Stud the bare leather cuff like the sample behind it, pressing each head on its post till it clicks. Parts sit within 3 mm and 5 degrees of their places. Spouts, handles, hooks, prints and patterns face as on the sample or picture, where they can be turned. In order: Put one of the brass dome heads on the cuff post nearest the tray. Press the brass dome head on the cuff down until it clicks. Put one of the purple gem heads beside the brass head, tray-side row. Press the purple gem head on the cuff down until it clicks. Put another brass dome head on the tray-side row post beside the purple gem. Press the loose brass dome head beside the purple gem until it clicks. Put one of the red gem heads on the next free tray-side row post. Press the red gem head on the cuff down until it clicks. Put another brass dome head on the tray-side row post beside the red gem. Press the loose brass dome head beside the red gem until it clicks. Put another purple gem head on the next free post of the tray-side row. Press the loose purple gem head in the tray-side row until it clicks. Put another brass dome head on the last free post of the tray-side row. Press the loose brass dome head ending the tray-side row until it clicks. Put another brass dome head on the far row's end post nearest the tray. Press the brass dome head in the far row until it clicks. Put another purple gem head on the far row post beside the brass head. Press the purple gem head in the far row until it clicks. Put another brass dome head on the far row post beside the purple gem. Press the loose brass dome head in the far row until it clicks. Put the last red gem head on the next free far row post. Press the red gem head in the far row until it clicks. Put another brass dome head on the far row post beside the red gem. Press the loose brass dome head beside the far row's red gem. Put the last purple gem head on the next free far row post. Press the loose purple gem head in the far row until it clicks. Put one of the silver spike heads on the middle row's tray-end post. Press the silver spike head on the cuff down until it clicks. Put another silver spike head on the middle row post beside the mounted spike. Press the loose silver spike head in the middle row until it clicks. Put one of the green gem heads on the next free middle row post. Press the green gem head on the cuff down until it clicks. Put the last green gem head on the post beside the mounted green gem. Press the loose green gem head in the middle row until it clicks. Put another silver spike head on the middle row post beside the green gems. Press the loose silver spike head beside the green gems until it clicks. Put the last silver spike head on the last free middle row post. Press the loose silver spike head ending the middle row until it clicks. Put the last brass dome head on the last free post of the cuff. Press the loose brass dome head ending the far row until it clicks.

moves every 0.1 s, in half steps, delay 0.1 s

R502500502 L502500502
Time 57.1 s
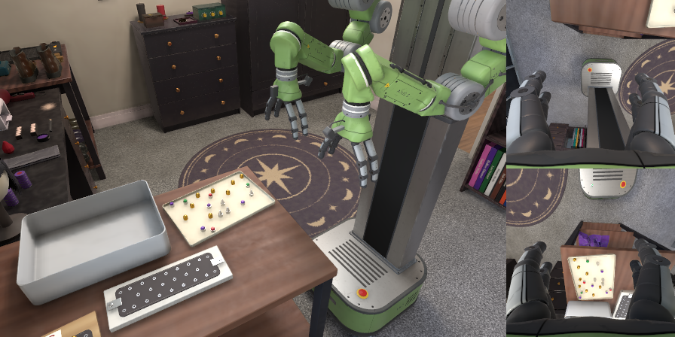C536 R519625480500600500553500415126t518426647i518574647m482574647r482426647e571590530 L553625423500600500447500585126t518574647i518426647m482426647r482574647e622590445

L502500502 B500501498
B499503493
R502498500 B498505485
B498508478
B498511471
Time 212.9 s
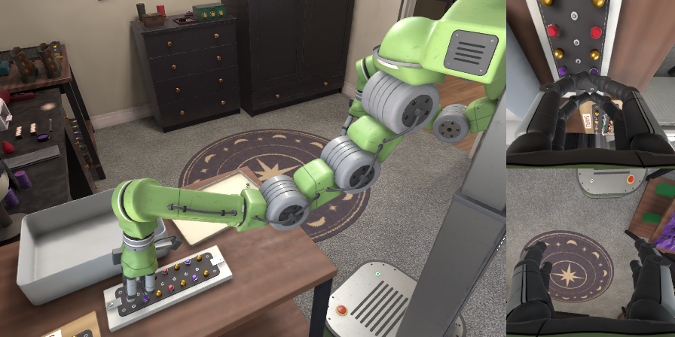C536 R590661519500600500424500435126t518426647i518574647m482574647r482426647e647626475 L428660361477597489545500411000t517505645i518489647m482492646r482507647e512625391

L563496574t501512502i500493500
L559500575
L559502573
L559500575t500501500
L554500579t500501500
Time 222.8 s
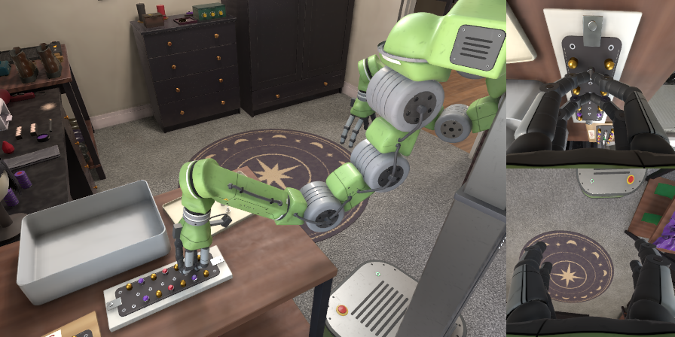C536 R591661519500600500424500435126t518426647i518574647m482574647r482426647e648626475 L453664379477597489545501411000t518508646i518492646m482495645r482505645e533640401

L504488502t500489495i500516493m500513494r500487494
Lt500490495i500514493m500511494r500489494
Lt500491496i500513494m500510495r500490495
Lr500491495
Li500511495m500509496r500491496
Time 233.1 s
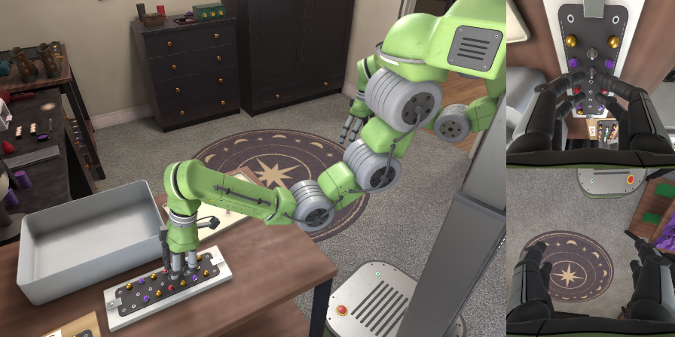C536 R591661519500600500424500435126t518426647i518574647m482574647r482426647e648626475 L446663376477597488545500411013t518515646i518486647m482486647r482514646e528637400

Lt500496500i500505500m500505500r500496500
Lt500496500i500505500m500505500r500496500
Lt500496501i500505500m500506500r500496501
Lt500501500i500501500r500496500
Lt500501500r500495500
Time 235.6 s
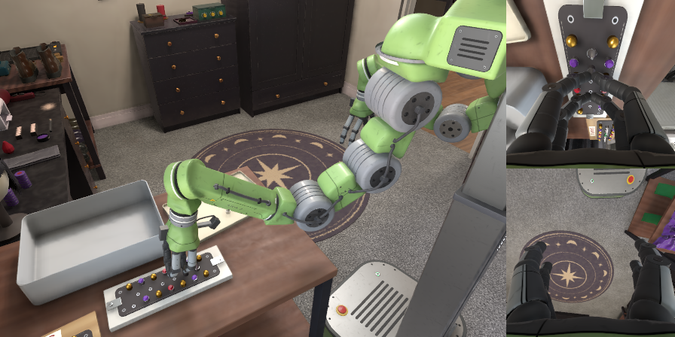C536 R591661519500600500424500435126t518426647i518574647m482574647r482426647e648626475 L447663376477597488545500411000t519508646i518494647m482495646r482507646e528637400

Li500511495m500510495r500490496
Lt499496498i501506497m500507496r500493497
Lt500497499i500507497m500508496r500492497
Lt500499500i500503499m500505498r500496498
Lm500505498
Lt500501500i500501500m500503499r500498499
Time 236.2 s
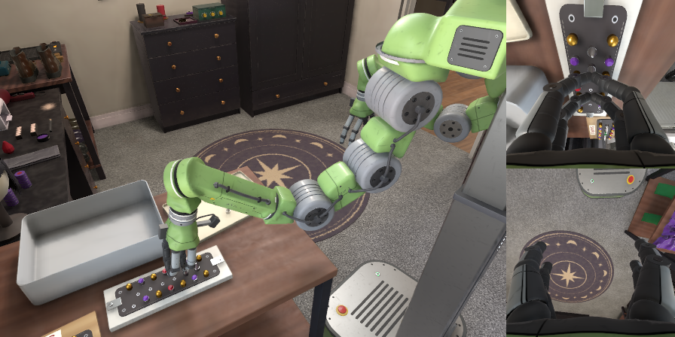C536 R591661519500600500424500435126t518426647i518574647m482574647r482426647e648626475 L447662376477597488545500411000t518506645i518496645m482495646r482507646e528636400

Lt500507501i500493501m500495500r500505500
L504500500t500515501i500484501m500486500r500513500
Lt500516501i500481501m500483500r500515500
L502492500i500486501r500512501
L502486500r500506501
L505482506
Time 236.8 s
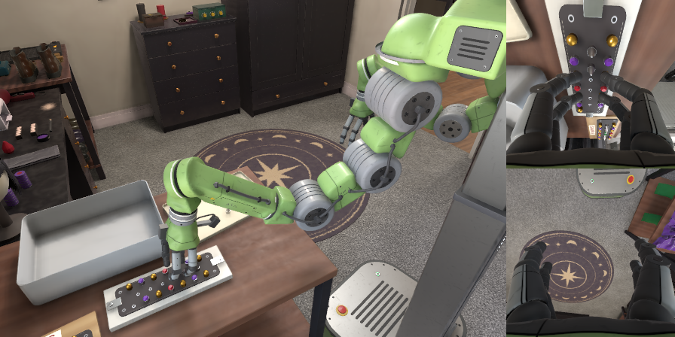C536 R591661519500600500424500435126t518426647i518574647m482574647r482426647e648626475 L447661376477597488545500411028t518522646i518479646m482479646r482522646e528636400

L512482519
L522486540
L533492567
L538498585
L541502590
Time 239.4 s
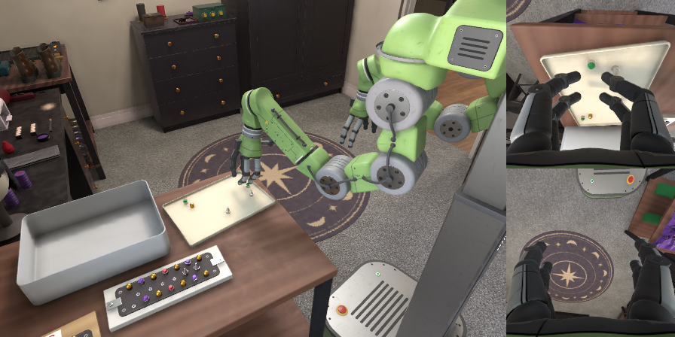C536 R591661519500600500424500435126t518426647i518574647m482574647r482426647e648626475 L484662464477597488545500411030t518523646i518477647m482477646r482523647e551639428

Le515468487
Le515468487
Le515468487
Le515468487
L500500498
Le515468487
Le515468487
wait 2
L504522498t500495500i500506500m500505500r500494500
L504542500t500489500i500510500m500510500r500490500e509526491
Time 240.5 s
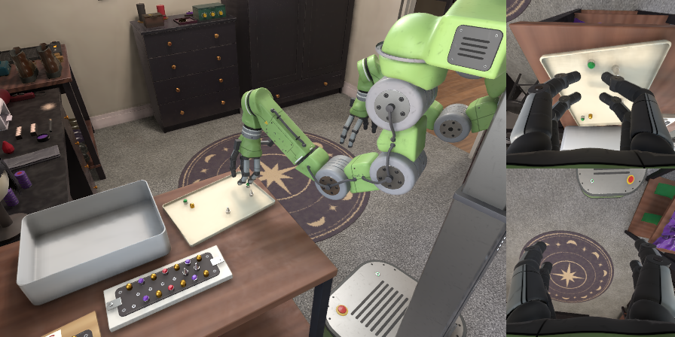C536 R591661519500600500424500435126t518426647i518574647m482574647r482426647e648626475 L483663464477597488545500411030t518523646i518477647m482477646r482523647e551639428

L502534500t500497500i500504499m500504500r500495499e509514493
L502516500t500494498i500509497m500509498r500490497e506504495
Lt500497500i500504500m500503500r500496500
Lt500498500i500501500m500502500r500498500
Lt500497499i500504499m500504499r500496499
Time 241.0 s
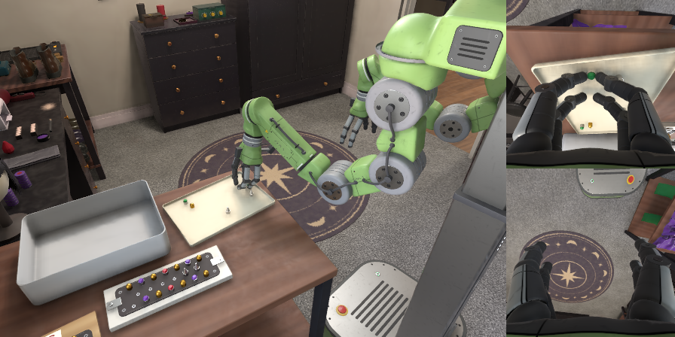C536 R591661519500600500424500435126t518426647i518574647m482574647r482426647e648626475 L484670464477597488545500411011t518514646i518487646m482487646r482512646e552642427

L502500498t500497498i500506497m500505497r500495497
Lt500495499i500507498m500507498r500494498
Lt500495499m500504499
hold
Lt500495498i500507498m500502499r500498499
hold
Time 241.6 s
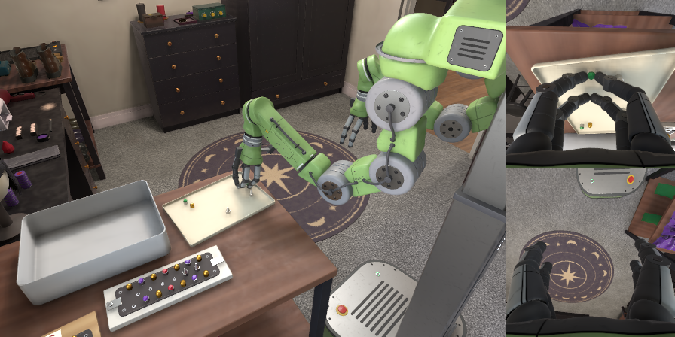C536 R591661519500600500424500435126t518426647i518574647m482574647r482426647e648626475 L484669464477597488545500411009t518513646i518488646m482492644r482507644e552642427

hold
L500498500
L500490500
L500478498
L497462486
L489454471
L476466442
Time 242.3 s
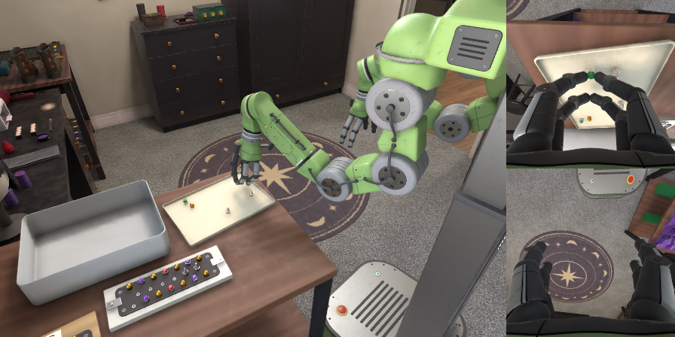C536 R591661519500600500424500435126t518426647i518574647m482574647r482426647e648626475 L483664462477597488545500411008t518513646i518488646m482493644r482506644e552639427

L462486415
L455496404
L457498404
L457496404
L457494406
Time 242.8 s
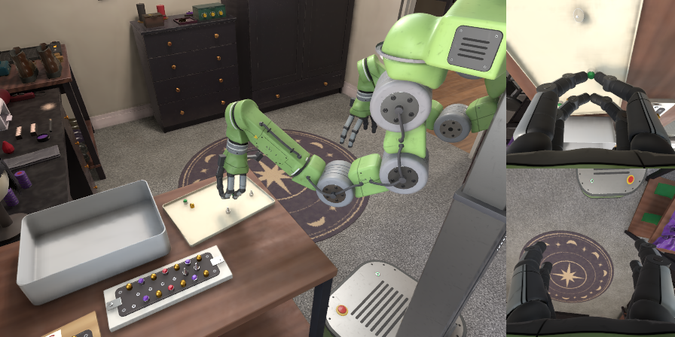C536 R591661519500600500424500435126t518426647i518574647m482574647r482426647e648626475 L472661438477597489545500411008t518513646i518488646m482493644r482506644e549638421

L457494406
L457496404
L457496404
L457494404
L457492406
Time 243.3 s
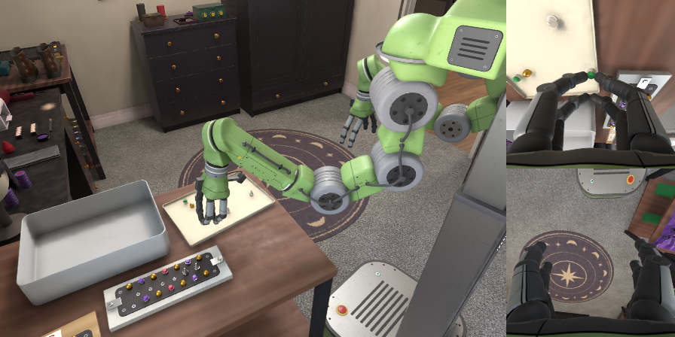C536 R591661519500600500424500435126t518426647i518574647m482574647r482426647e648626475 L462660415477597489545500411008t518513646i518488646m482493644r482506644e542638414

L459492406
L457492406
L455492406
L451494408
L450498414
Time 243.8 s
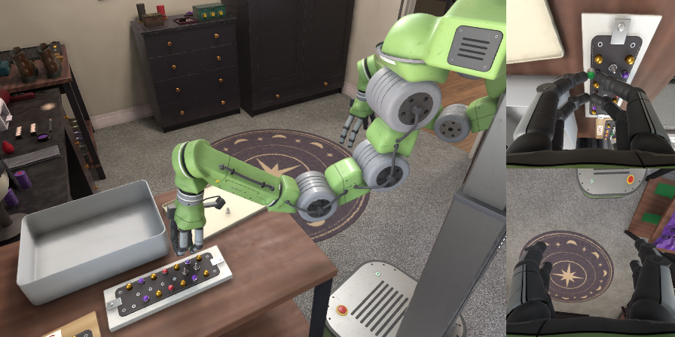C536 R591661519500600500424500435126t518426647i518574647m482574647r482426647e648626475 L448659386478597489545500411008t518513646i518488646m482493644r482506644e531634405

L459504434
L474508456
L488506481
L500500496
L504498502500500502500
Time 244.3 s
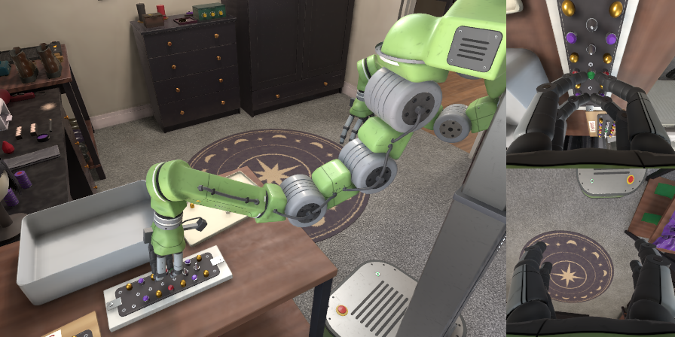C536 R591661519500600500424500435126t518426647i518574647m482574647r482426647e648626475 L440660372477597488545500411008t518513646i518488646m482493644r482506644e522631398

Le512466503
L502498500
hold
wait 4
L504498502
hold
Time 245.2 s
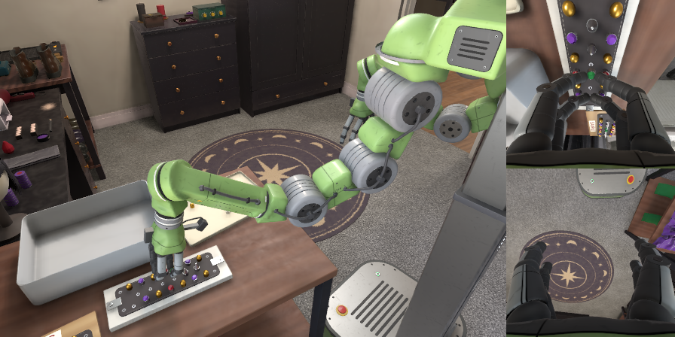C536 R591661519500600500424500435126t518426647i518574647m482574647r482426647e648626475 L440660373477597488545500411008t518513646i518488646m482493644r482506644e523631398

hold
L502496500
hold
L502500500
L500514500
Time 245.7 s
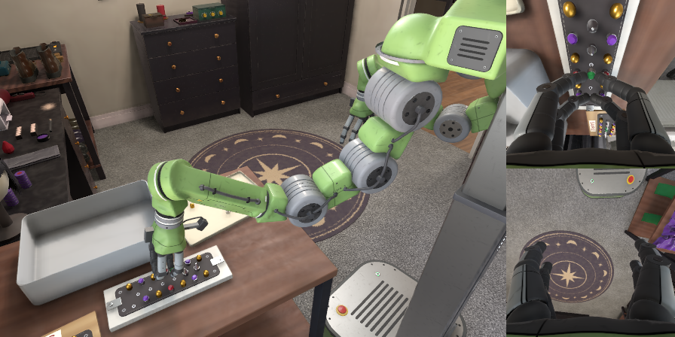C536 R591661519500600500424500435126t518426647i518574647m482574647r482426647e648626475 L440660373477597488545500411008t518513646i518488646m482493644r482506644e523631398

L498526498
L498524498
L500516500
L502506500
hold
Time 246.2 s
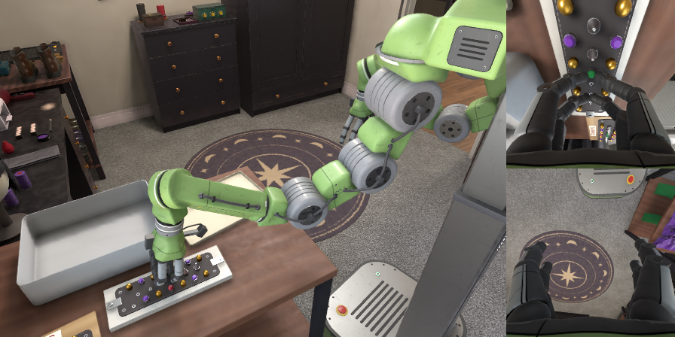C536 R591661519500600500424500435126t518426647i518574647m482574647r482426647e648626475 L439665373477597488545500411007t518512646i518489646m482493644r482506644e523633398

hold
hold
hold
Lt500497499i500503499m500501500r500499500
L504500500t500499500i500501500m500501500r500499500
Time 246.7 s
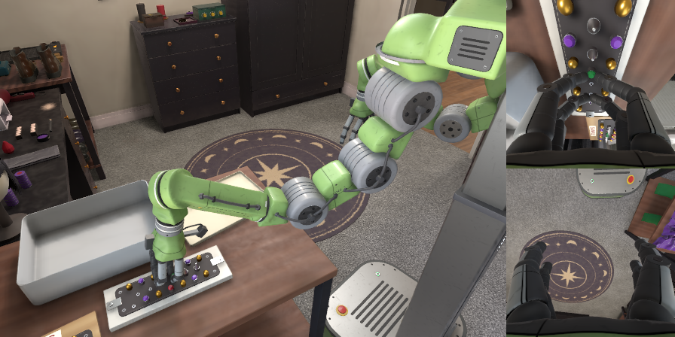C536 R591661519500600500424500435126t518426647i518574647m482574647r482426647e648626475 L439665373477597488545500411007t518512646i518489645m482493644r482506644e523633398

Lt500501500i500499500m500499500r500501500
L504498502t500502500i500498500m500498500r500502500
L506488501t500502500i500498500m500497500r500503500
L506480501i500498500
L506484501i500498500m500497501r500504501
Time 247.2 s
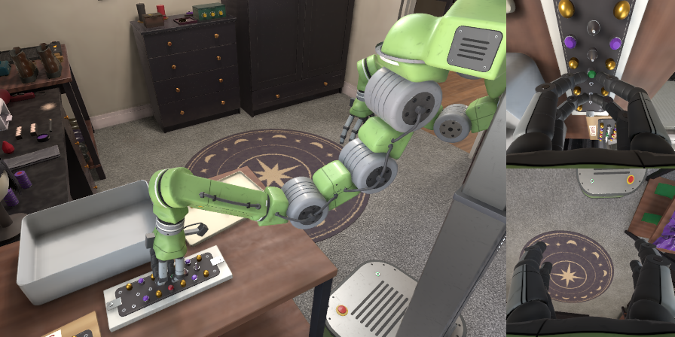C536 R591661519500600500424500435126t518426647i518574647m482574647r482426647e648626475 L440664373477597489545500411012t518515646i518487646m482490644r482509644e523633398

L504492500t500501500i500497500m500496501r500505501
Li500497501m500495502r500506502
L502498500t500501500
Lt500498501i500501501m500500502r500500502
Lt500496500i500504500m500503501r500497501
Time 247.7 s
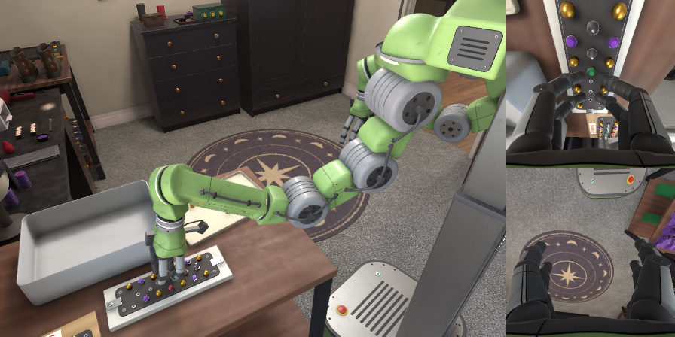C536 R591661519500600500424500435126t518426647i518574647m482574647r482426647e648626475 L440663373477597488545500411016t518516646i518484646m482485646r482515646e523632398

Lt500495500i500505500m500504500r500496500
Lt500494500i500505500m500505500r500495500
Lt500495500i500505500m500505500r500495500
Lt500495500i500505500m500505500r500495500
L502500500t500495500i500505500m500505500r500495500
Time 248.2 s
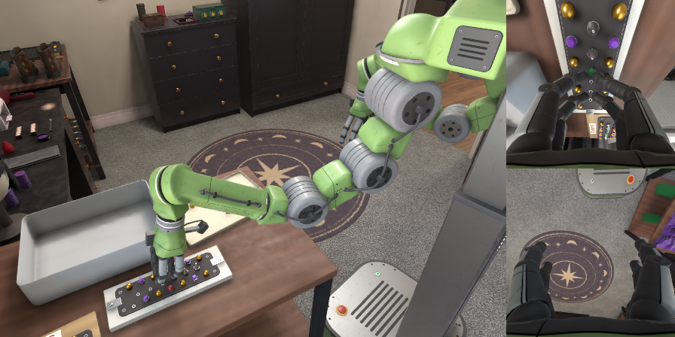C536 R591661519500600500424500435126t518426647i518574647m482574647r482426647e648626475 L440663373477597488545500411002t518508647i518490647m482491647r482509647e523632398

L502514500t500498500i500503500m500502500r500498500
L502530500t500493497i500510496m500510496r500490496
L504544502t500490495i500516492m500515492r500485492
L502556502t500495498i500510496m500509496r500491496
L502556502
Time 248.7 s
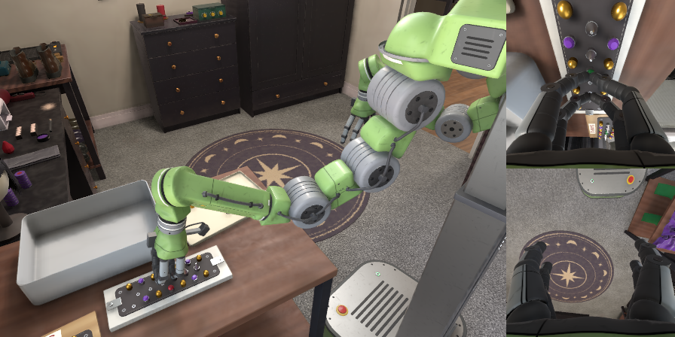C536 R592661519499600500424499435126t518426647i518574647m482574647r482426647e648626475 L440664372476596488545500411000t518505645i518491647m482494646r482506646e524633398

L500556502i500511496
hold
hold
L500520504
L501488506t501501501i500506497m500502498r500498498
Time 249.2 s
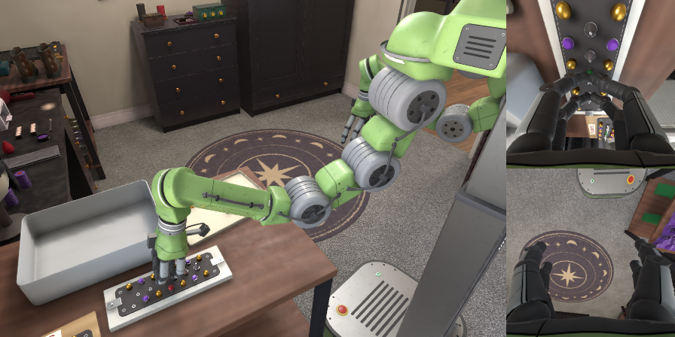C536 R592661519499600500424499435126t518426647i518574647m482574647r482426647e648626475 L441664372476596488545500411000t517504644i518490647m482494646r482506646e523633398

L505468514500506500500t501511502i500494500m500491500r500509500
L517458529500514502500t501517501i500486500m500484500r500516500
L540470556500518502500t500516501i500485501m500485501r500515501
L550486582500522502500
L539498593500522500500t500503500m500495500r500505500
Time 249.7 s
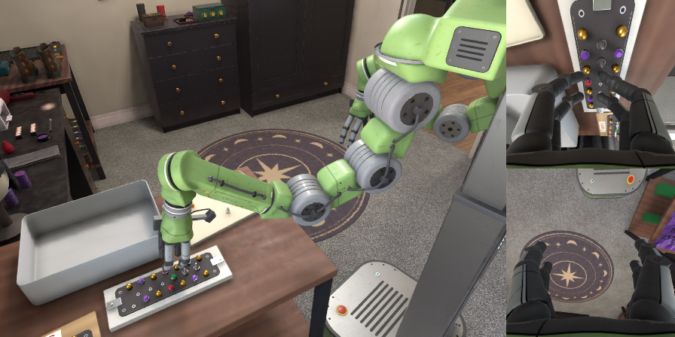C536 R591661519500600500424500435126t518426647i518574647m482574647r482426647e648626475 L443658380476597491537500407022t518520647i518482646m482482646r482518646e526632400

L520506599500522500500
L500508602500522500500
L486508604500524498500
L478506603500524498500
L476504603502522500500
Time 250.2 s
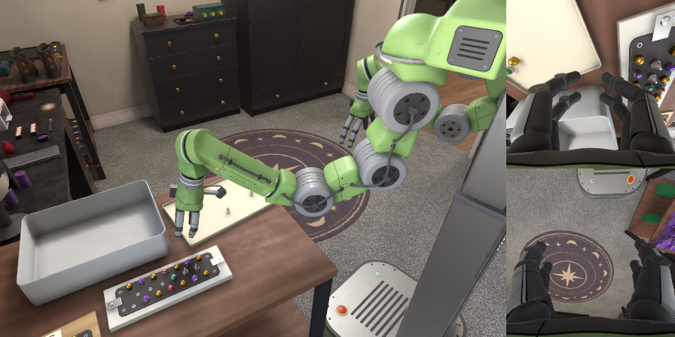C536 R591661519500600500424500435126t518426647i518574647m482574647r482426647e648626475 L446660410475597496514499401030t518523647i518477647m482477646r482523646e531635410

L474500603502522502500
L472502603502524502500
L472502601502522502500
L473502597500522502500
L479504576500526502500
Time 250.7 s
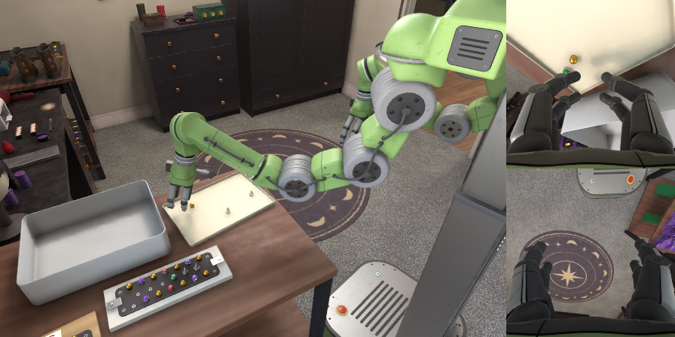C536 R591661519500600500424500435126t518426647i518574647m482574647r482426647e648626475 L437661438474597501493500400030t518523647i518477647m482477646r482523646e523632421

L487506553502528500500
L495504527502520500500
hold
hold
hold
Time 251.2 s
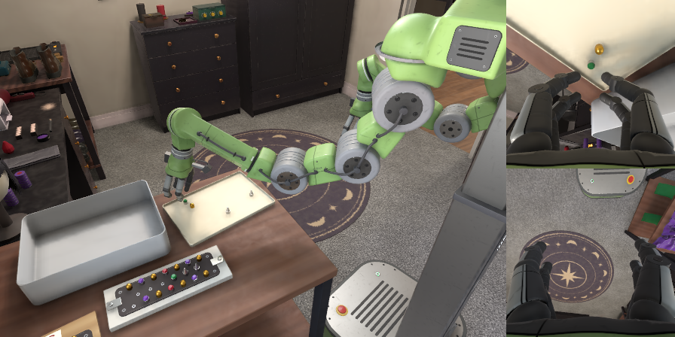C536 R591661519500600500424500435126t518426647i518574647m482574647r482426647e648626475 L434663448475597506477500403030t518523647i518477647m482477646r482523646e519629425

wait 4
L502498498
hold
hold
hold
L504522500t500494500i500506500m500505500r500495500
L506542501t500489500i500511500m500511500r500489500
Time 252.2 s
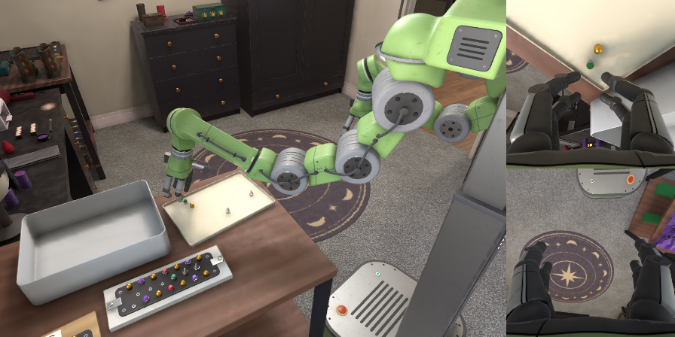C536 R591661519500600500424500435126t518426647i518574647m482574647r482426647e648626475 L434663448475597506477500403030t518523647i518477647m482477646r482523646e519630425

L504534502t500497499i500505498m500505499r500495499
L502516500t500499500i500502500m500501500r500499500
Lt500497500i500503500m500503500r500497500
Lt500496499i500504499m500504499r500496499
Lt500494498i500509497m500509497r500491497
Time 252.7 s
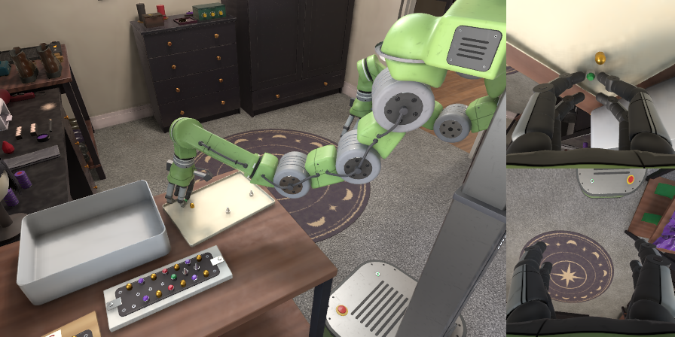C536 R591661519500600500424500435126t518426647i518574647m482574647r482426647e648626475 L434670448475597506477500403016t518516647i518484647m482483646r482517646e521632425

Lt501500500i500502500m500502500r500498500
Lt500497500i500503500m500502500r500498500
Lt500495498i500507498m500504499r500496499
Lt500494498
Lt500494498i500508497m500505498r500495498
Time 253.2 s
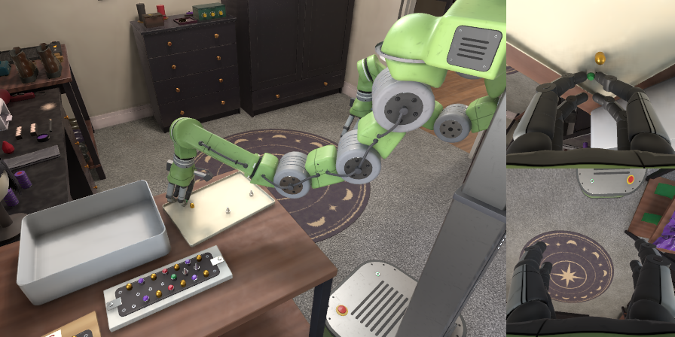C536 R591661519500600500424500435126t518426647i518574647m482574647r482426647e648626475 L434670448475597506477500403010t519513646i518487647m482489645r482511645e521632425

hold
Li500508497
L504496500
L504488500
L504478498
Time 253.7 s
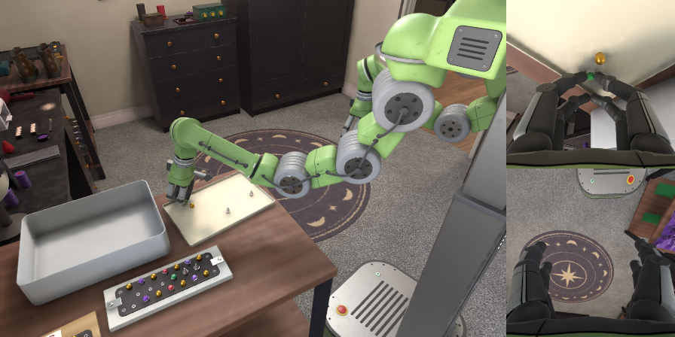C536 R591661519500600500424500435126t518426647i518574647m482574647r482426647e648626475 L434670448475597506477500403009t518512646i518487646m482493644r482507644e521632425

L505464485500494502500
L511454469500486500500
L520466442500482500500
L526484417500482500500
L529494405500480500500
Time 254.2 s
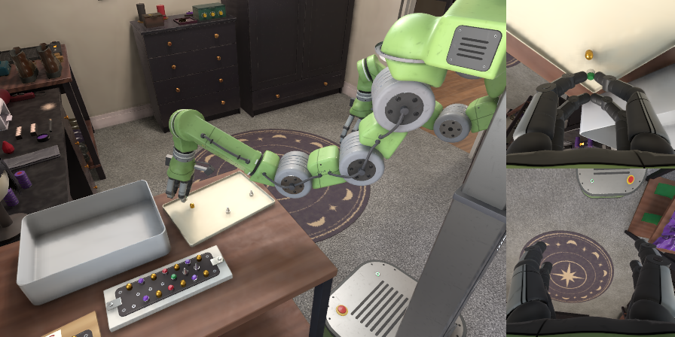C536 R591661519500600500424500435126t518426647i518574647m482574647r482426647e648626475 L436662443474596504484500401009t518512646i518487646m482493644r482507644e522632422

L531494401500480500500
L531494403500480498500
L529494403498480498500
L527496403498480500500
L523494401500482500500
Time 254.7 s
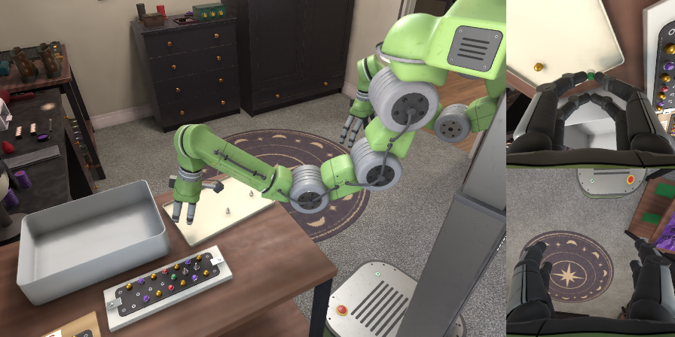C536 R591661519500600500424500435126t518426647i518574647m482574647r482426647e648626475 L445660414474597499504500400009t518512646i518487646m482493644r482507644e529635412

L520490400500482498500
L513488402498480498500
L487492409498480500500
L460494415500480500500
L444498421500480500500
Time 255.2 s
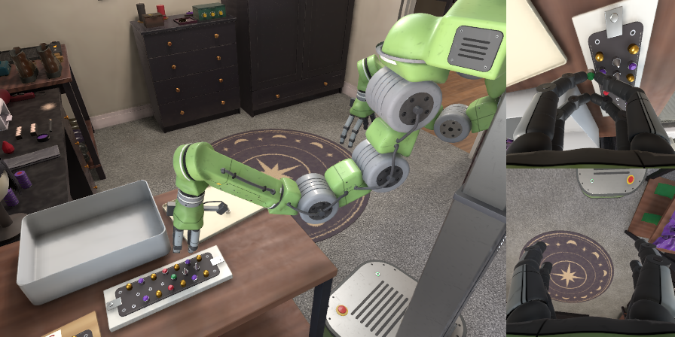C536 R591661519500600500424500435126t518426647i518574647m482574647r482426647e648626475 L448658388475597495522500402009t518512646i518487646m482493644r482507644e530635403

L439500428498480500500
L450504443498476502500
L468508461498472502500
L486504481498480502500
hold
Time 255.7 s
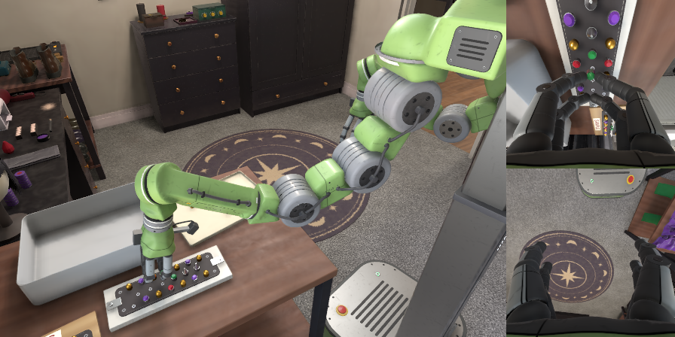C536 R591661519500600500424500435126t518426647i518574647m482574647r482426647e648626475 L434660370477597489542500409009t518512646i518487646m482493644r482507644e518628396

L502498500
hold
hold
hold
L502514502
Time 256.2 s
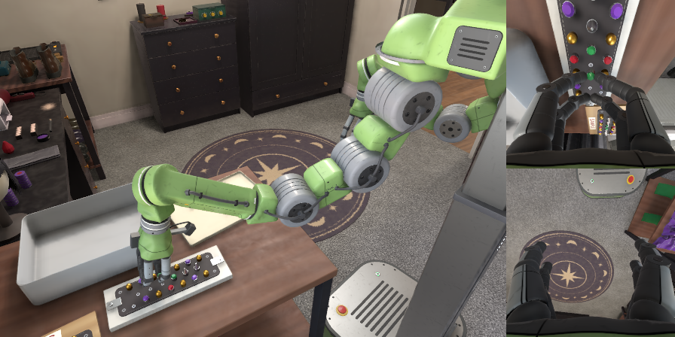C536 R591661519500600500424500435126t518426647i518574647m482574647r482426647e648626475 L434660369477597488545500411009t518512646i518487646m482493644r482507644e517628396

L502526500
L502526500
L502516500
L502508500i501508497
Li501508497
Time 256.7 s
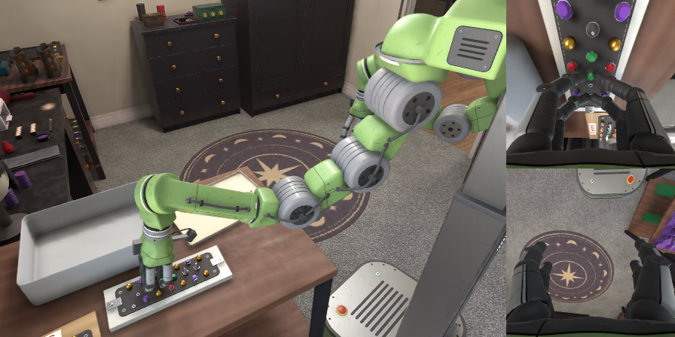C536 R591661519500600500424500435126t518426647i518574647m482574647r482426647e648626475 L433666369477597488545500411009t518512646i518487646m482493644r482507644e518630396

Li501508497
Li501508497
Li501508497
Li501508497
Li501508497
Li501508497
Lt500496499i501506498m500501500r500499500
L502498500t500499500i500502500
L502496500t500501500i500499500m500499500r500501500
Lt500501500i500499500
L502496500t500502500i500498500m500498500r500502500
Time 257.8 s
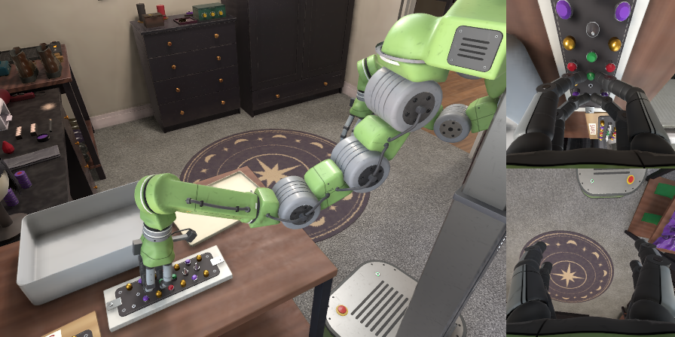C536 R591661519500600500424500435126t518426647i518574647m482574647r482426647e648626475 L433666369477597488545500411011t518513647i518486647m482492644r482508644e518630396

L504488502t500502500i500498500m500497500r500503500
L504478502
L502482502t500502500m500495501r500505501
Li500499500m500495502r500505502
Lm500495502r500505502
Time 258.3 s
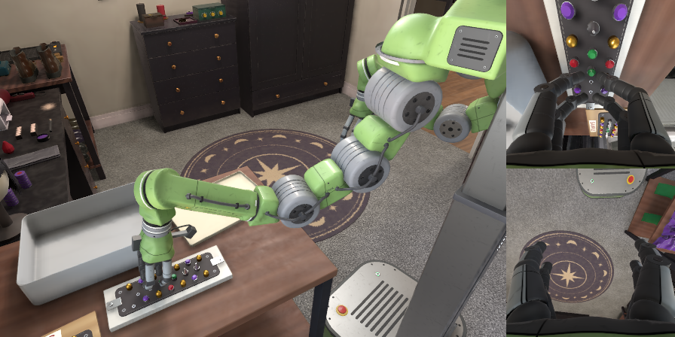C536 R591661519500600500424500435126t518426647i518574647m482574647r482426647e648626475 L434663370477597488545500411016t518516647i518484647m482489644r482511644e518630396

Li500499500
Lt500497500i500503500m500501501r500499501
Lt500495500i500505500m500504501r500497501
Lt500495500i500505500r500496500
Lt500495500i500506500m500505500r500495500
Lt500495500i500506500m500506500r500495500
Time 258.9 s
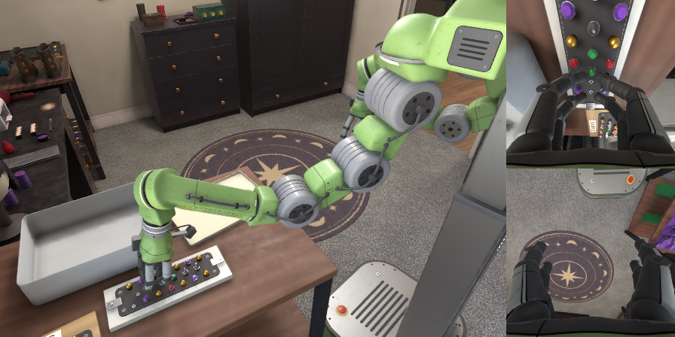C536 R591661519500600500424500435126t518426647i518574647m482574647r482426647e648626475 L433663370477597488545500411009t518512647i518487647m482488647r482513647e518629396

Lt500495500i500506500m500506500r500495500
L504500500t500495500i500505500m500506500r500495500
L504514500t500497499i500504498m500504498r500496498
L502530500t500493497i500510495m500510495r500490496
L502544500r500491496
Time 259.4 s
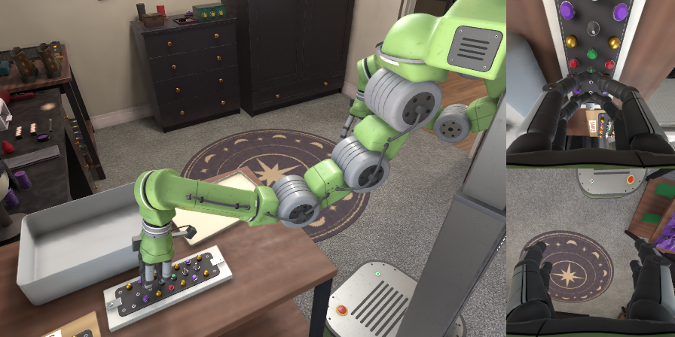C536 R591661519500600500424500435126t518426647i518574647m482574647r482426647e648626475 L433663370476596488545500411000t518506647i518493647m482494647r482507647e518630396

L502558500502500498500
L502558500
hold
hold
L502522502t500497499i500509498m500506497r500494497
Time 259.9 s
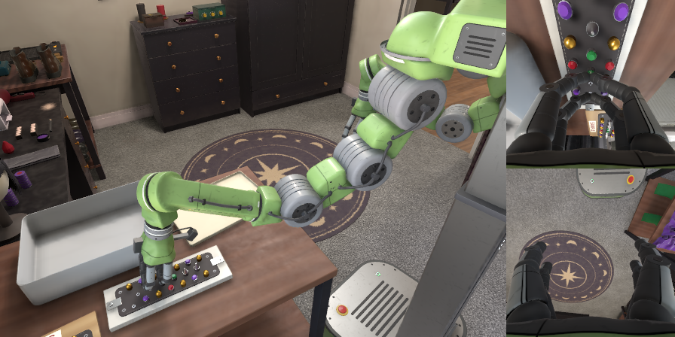C536 R592661519499600500424499435126t518426647i518574647m482574647r482426647e648626475 L434664369475596488545501411000t518505645i518492646m482495646r482506646e518630396

L504488504t500503501i500501500m500498499r500501499
L509468511t501511501i500493500m500490500r500509500
L522458524t501513501i500489501m500487501r500512501
L547470546i500489501m500489501
L564486564
